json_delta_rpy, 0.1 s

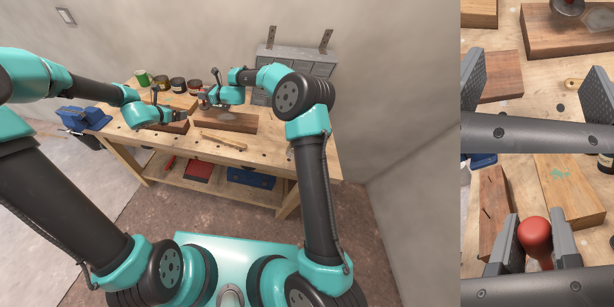R 731 227 1070, 30 93 -19, 95 -31 -1, 27. L 601 324 1049, 82 -33 -47, -36 -93 2, 94. Camera 44 8 1494, 61 7 -79, 11 -99 0

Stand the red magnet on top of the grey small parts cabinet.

{"right": {"position": {"x": -0.8, "y": 0.0, "z": 1.3}, "grip": 0.00}}
